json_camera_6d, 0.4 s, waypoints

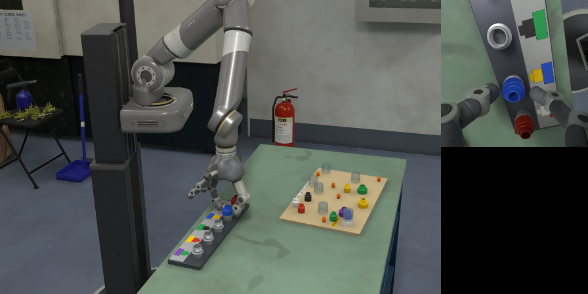R 21 182 1817, 3 92 38, -77 -23 60, 42, tips 0 -34 176, 30 125 157, 0 32 178, -30 123 158. Base. Camera 1718, -3 -93 -37
{"arm": {"position": [0.021, 0.182, 1.817], "rotation": [-0.640, 0.312, -0.702, -0.768, -0.226, 0.600], "gripper": 0.042, "thumb": [0.000, -0.034, 0.176], "index": [0.030, 0.125, 0.157], "middle": [0.000, 0.032, 0.178], "ring": [-0.030, 0.123, 0.158]}, "base": [0.000, 0.000, 0.000]}

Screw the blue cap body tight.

{"arm": {"position": [0.021, 0.184, 1.816], "rotation": [0.044, 0.370, -0.928, -0.999, 0.005, -0.045], "gripper": 0.043, "thumb": [0.000, -0.034, 0.176], "index": [0.030, 0.124, 0.157], "middle": [0.000, 0.032, 0.177], "ring": [-0.030, 0.125, 0.157]}, "base": [0.000, 0.000, 0.000]}
